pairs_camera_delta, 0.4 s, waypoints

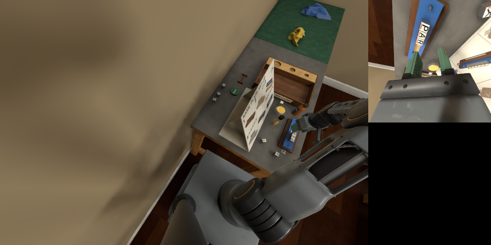R 589 32 724, 1 35 94, -100 1 1, 38. Base. Head 31 65. Camera 791, 0 -43 -90

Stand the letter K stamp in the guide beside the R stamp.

position x=-60 y=+8 z=-20 rotation rx=-1.3 ry=-15.2 rz=-31.0 | base forward=+0 left=+0 turn_left=+0.0
